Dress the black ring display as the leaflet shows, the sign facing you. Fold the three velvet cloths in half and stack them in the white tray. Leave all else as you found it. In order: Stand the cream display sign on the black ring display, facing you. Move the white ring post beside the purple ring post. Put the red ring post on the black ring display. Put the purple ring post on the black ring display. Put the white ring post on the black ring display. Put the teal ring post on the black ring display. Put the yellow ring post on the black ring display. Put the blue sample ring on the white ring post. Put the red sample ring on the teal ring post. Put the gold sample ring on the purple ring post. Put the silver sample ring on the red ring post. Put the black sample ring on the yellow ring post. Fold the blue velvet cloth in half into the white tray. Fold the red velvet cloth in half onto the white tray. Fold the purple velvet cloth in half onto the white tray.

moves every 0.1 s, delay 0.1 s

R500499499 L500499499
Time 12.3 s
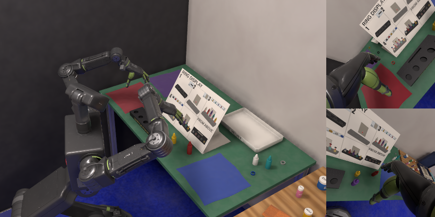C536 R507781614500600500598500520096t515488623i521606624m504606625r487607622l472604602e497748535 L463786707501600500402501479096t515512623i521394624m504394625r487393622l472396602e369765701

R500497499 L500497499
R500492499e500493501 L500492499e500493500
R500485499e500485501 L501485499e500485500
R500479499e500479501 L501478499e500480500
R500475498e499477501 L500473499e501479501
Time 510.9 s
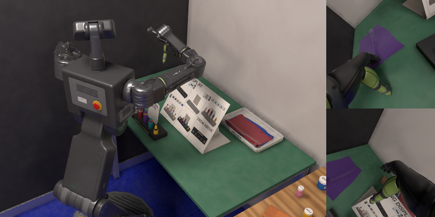C536 R509754727494600498557505582096t515490624i521604625m504604626r488604622l472602603e536719641 L446827731495600496424494436096t515511623i521396625m504395625r488395622l472399604e363739716

R486525522498500499500
R489528518499500499500
R493532514
R495535512
R496537510 Lm500504501
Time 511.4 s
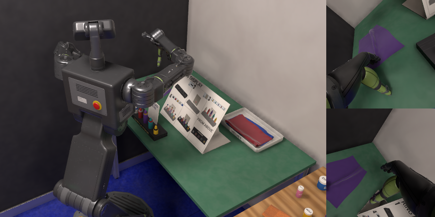C536 R502768739496600494557507582096t515490624i521604625m504604626r488605622l472603603e525724652 L446827731495600496424494436096t515511623i521396625m504396625r488395622l472399604e363739716

R495536510 L500500499
R495536510
R495535510
R497534509
R498532508 Lm500504501
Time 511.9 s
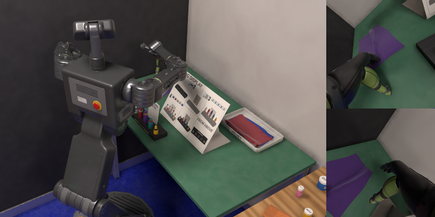C536 R500789745496600494557507582096t515490624i521604625m504604626r488605622l472603603e517734656 L446827731495600496424494436096t515511623i521396625m504396625r488395622l472399604e363739716

R498529505
R498526502
R500523500
R500522498 Lm500503501
R500522498
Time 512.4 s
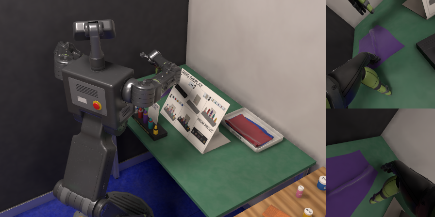C536 R499804748496600494557507582096t515490624i521604625m504604626r488605622l472603603e511741658 L446827731495600496424494436096t515511623i521396625m504396625r488395622l472399604e363739717

R500521499
R500521498 Lm500503501
R501521498
R501522498
R500520499
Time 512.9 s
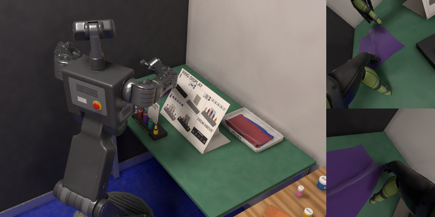C536 R499817748496600494557507582096t515490624i521604625m504604626r488605622l472603603e506747658 L446827731495600496424494436096t515511623i521396625m504396626r488395622l472399604e363739717

R500516498
R500511498
R501506498 Lm500502501
hold
R500498498
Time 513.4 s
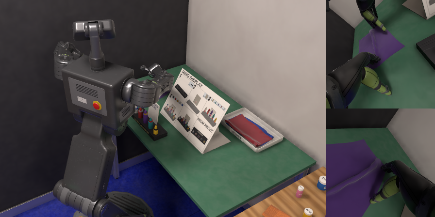C536 R499825748496600494557507582096t515490624i521604625m504604626r488605622l472603603e502751658 L446827731496600496424494436096t515511623i521396625m504396626r488395622l472399604e363739717

hold
Lm500502500
hold
hold
R501498498
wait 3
R500499498499500499500
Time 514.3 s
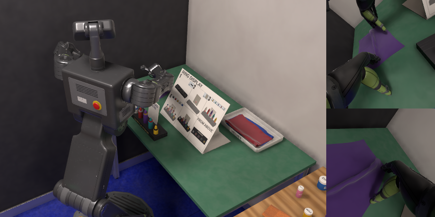C536 R499825748496600494557507582096t515490624i521604625m504604626r488605622l472603603e502751658 L446827731495600496424494436096t515511623i521396625m504396625r488395622l472399604e363739717

R499500498
R498502499498500498500 Lm500501500
R499504499498500497500
R498503499499500497500
R499503498499500498500
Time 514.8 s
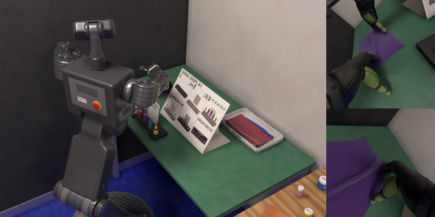C536 R499826748500600491557507582096t515490624i521604625m504604626r488605622l472603603e497751659 L446827731495600496424494436096t515511623i521396625m504396625r488395622l472399604e363739717

R500503497
R500502497 Lm500502501
R500501498
R500500498
hold
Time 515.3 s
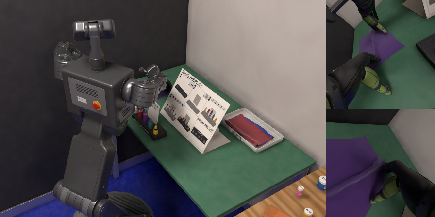C536 R499828749501600491557507582096t515490624i521604625m503603626r488605622l472603603e493752660 L446827731495600496424494436096t515511623i521396625m504396625r488395622l472399604e363739717

Rm501501499
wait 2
Rm501501500
hold
R501499496m501501500
R501499494500501500500
R502499492500503500500m501501501
R502499489500504500500m500500501
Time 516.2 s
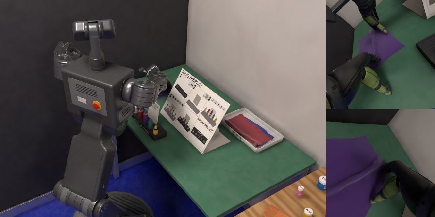C536 R499828748501600491558507581096t515490624i521604625m505605625r488605622l472603603e494752660 L446827731495600496424494436096t515511623i521396625m504396625r488395622l472399604e363739717

R503499487500505500500m499499501
R503499487500505501500
R502499487499505501500m498497500
R501499487499505500500e508505495
R501499488500504500500e508506496
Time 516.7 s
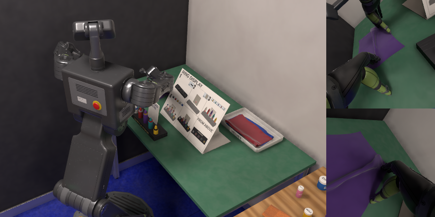C536 R499828743500600491564507576096t515490624i521604625m505606625r488605622l472603603e503752657 L446827731495600496424494436096t515511623i521396625m504396625r488395622l472399604e363739717

R501499491500503500500m499498500
R502499494m499498501
R500499497500501501500
hold
hold
